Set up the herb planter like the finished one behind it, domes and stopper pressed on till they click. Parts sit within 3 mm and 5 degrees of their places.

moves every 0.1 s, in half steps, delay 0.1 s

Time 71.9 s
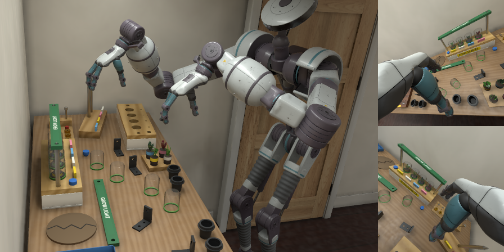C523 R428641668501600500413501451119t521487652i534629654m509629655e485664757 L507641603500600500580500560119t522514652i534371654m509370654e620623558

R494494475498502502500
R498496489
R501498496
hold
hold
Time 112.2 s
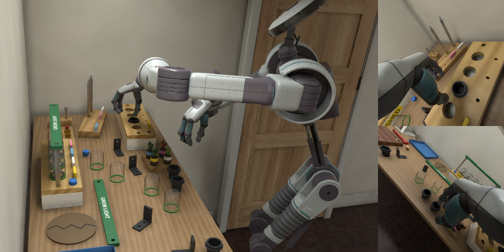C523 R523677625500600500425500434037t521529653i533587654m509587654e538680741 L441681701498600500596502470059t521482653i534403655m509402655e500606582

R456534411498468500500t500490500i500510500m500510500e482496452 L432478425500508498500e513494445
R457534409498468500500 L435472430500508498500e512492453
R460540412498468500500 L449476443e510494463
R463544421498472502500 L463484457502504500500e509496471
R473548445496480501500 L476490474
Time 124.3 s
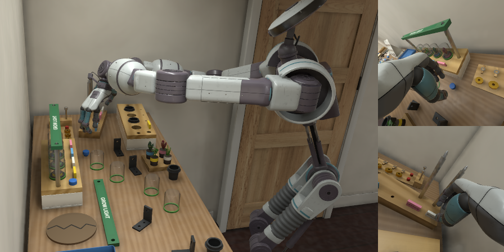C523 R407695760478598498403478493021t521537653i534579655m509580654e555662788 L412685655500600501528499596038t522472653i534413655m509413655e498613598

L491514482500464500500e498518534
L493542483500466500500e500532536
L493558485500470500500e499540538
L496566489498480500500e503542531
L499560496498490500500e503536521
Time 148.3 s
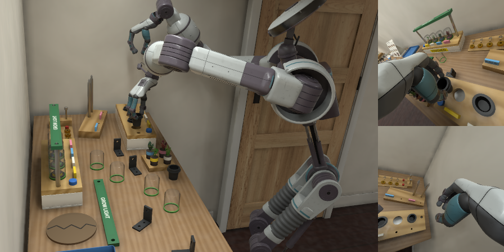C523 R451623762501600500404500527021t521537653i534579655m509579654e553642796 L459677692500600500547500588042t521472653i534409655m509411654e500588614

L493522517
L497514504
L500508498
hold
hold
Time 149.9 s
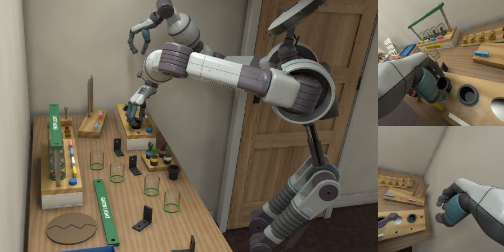C523 R451623762500600500404500527021t521537653i534579655m509579654e553642796 L458690696499600499547501588042t521472653i534409655m509411654e499595619

hold
L500504500
hold
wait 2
L500498500t501493499i499505499m501503499
Lt500498500i500502500m500501500
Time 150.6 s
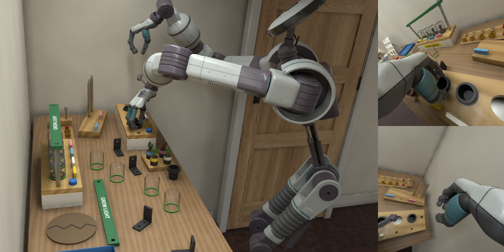C523 R451623762500600500404500527021t521537653i534579655m509579654e553642796 L458693696499600499547501588042t521472653i534409655m509411654e499597619

Lt500501500i500499500m500499500
R498502500t500498500i500502500m500502500
R485508493t500496500i500504500m500504500 Li500499500m500499500
R466516486 Lt500501500i500499500m500499500
R441526478 Lt500503500i500497500m500497500
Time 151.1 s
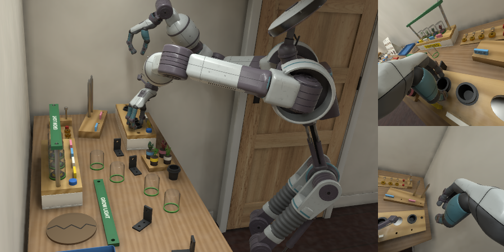C523 R449624761500600500404500526027t521534653i534582655m509582654e552642796 L458693696499600499547501588045t521474653i534407655m509409655e499597619

R422536472500498500500 L498498498t500502500i500498500m500499500
R412542467 L498482498t500505500i500496500m500496500
R410544466500498502500 L501464496500502500500t501500500i500503500m500501500
R413542465 L509454485500512500500t501497500i500503500
R412542467502496502500 L516460468500522498500t501492499i499504499m500504499e503458448
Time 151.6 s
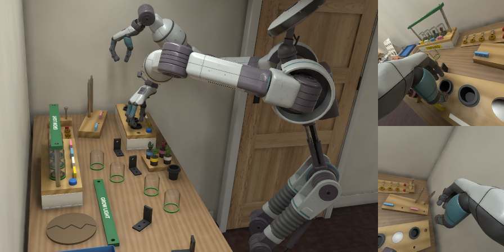C523 R428634754501600499403502525029t521533653i534583655m509583654e542643784 L458688695499600499548501587050t521477653i534406655m509407655e499595618

R411540464 L521476451500530498500t500499500i500502500m500501500e504458428
R411542464501498504500 L523492439500536500500i500501500e504470416
R411542464501498504500 L525502435502538500500e508472408
R414544469 L525504435502538498500
R429532474500498502500 L525500437500538498500
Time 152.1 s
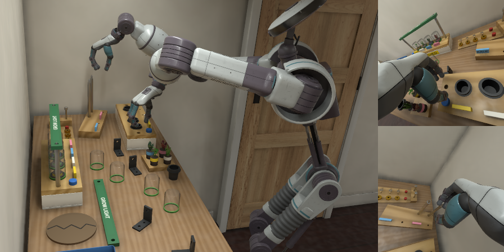C523 R403646744501600500403501523029t521533653i534583655m509583654e528639765 L465684680498600500575501566046t522475653i534409655m509409655e501584594

R448524481 L527502438500538498500
R468516488501498504500 L527500438500538498500
R481508493 L527500438500538500500e526484407
R490502496 L527502438500538500500e531486404
L527500440502538498500e535486403
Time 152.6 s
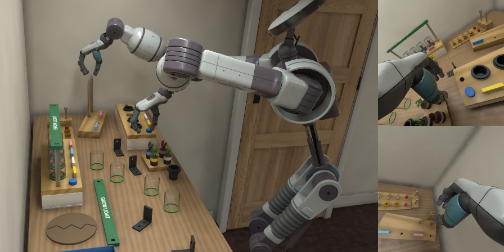C523 R394649741500600500402500521029t521533653i534583655m509583654e524636759 L471684665499600500592501539046t522475653i534409655m509409655e506581575

R500502502 L525500437500538498500
L525500437500538498500
L525498437502538498500
L525502435502538498500e557536382
L525502437500538500500e563540383
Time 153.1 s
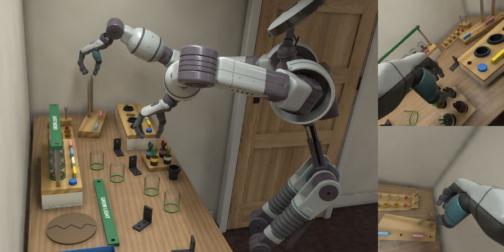C523 R394649741500600500402500521029t521533653i534583655m509583654e524637759 L479684647499600501600501501046t522475653i534409655m509409655e520582542

L525502439500538500500e569542392
Re502492502 L521498449502532498500e567544406
L517500458502524498500e557536431
L511500473500516500500
L507504485500510500500
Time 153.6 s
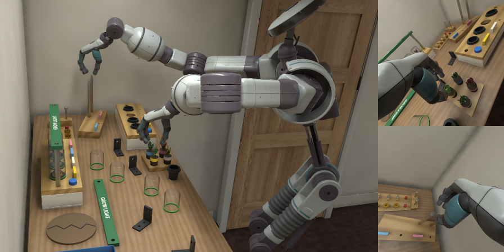C523 R394650741500600500402500521029t521533653i534583655m509583654e524637759 L484684634499600501597501475046t522475653i534409655m509409655e535591521

hold
hold
L500502498
hold
hold
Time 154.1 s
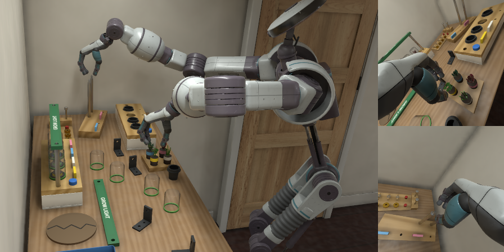C523 R394650741500600500402500521029t521533653i534583655m509583654e524637759 L484684633499600501596501473046t522475653i534409655m509409655e537591519

hold
R499514494 L501516506
R498530487 L501532508498500498500
R496548489 L501550506
R495554495 L497558504
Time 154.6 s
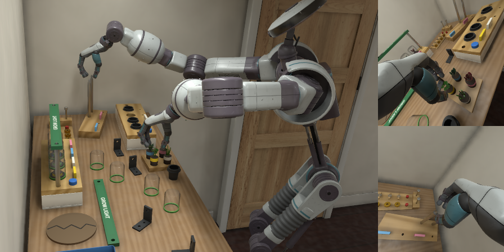C523 R394655739500600500402500521029t521533653i534583655m509583654e524640758 L484690635500600500596500473046t522475653i534409655m509409655e534594521

R498556498 L500560502
R502550498498500500500t500502500i500498500m500498500 L502552502t500499500i500502500m500502500e494552497
R502532500t500505500i500495500m500495500 L502536500t500495500i500505500m500505500e499542496
R502520500i500495500 L500524498i500505500m500505500
R500514500t500504500i500494500m500495500 L500512500t500496500i500505500m500505500
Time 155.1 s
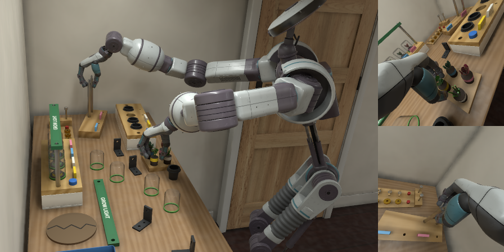C523 R394665739500600499402500522023t521536653i534580655m509580654e526645758 L484702635500600500596500473039t522472653i534412655m509412655e532603522

Rt500503500i500494500m500495500 L500504500t500497500i500504500m500504500
Rt500503500i500494500m500495500 Lt500501500i500501500m500501500
Rt500503500i500494500m500495500 Lt500497499i500502499m500502499
Rt500504500i500494500m500495500 Lt499500500i500501500m500501500
Rt500504500i500494500m500495500 Li500499500m501500500
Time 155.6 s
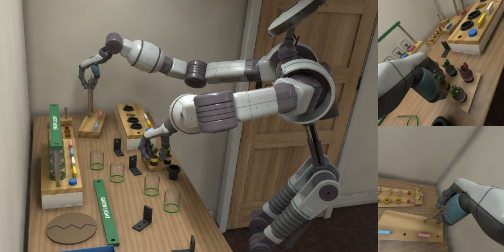C523 R394667739500600499402500522009t521541653i534570655m509572655e526645758 L484703635500600500596500473031t522468653i534417654m509417654e532604522

Rt500499500i499498500m500499500 Lt500497500i500501500m500501500
Rt500503499i499498499m499499499 Lt501493499i499504499m500503499
Rt501507498i499497498m499497498 Lt501491498i499505499m499505498
Rt501510497i499496498 Lt500501500i500499500m500499500
Rm500496498 Lt500498500i500501500m500500501
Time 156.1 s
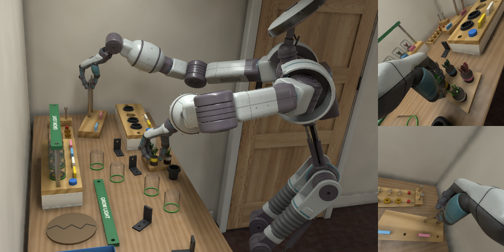C523 R393667739500600499402500522006t521543653i534568654m509570654e526646758 L484703635500600500596500473027t522466653i533418654m509419653e532604522

Rt501509498i499496499 Lt500494499i500503500m500502500
Lt500492498i500504499
Lt500493499i500504499m500504499
R500496500i499495498 Lt500497500i500502500m500502500
R500482500 Lt500499500m500501500
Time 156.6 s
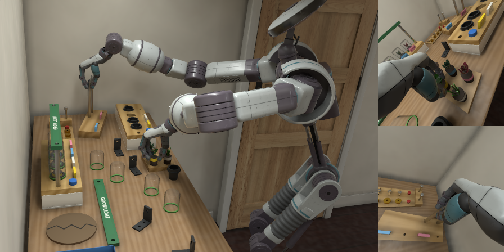C523 R394667739500600499402500522005t522543653i534568655m509570654e526646758 L484703635500600500596500473025t521464653i534418654m509419654e532604522

R500462500 Lt500499500i500501500
R500448500
R502438498 Lt500499500
R502426498 Lm500500499
R508414503e489450504 Lt501500500
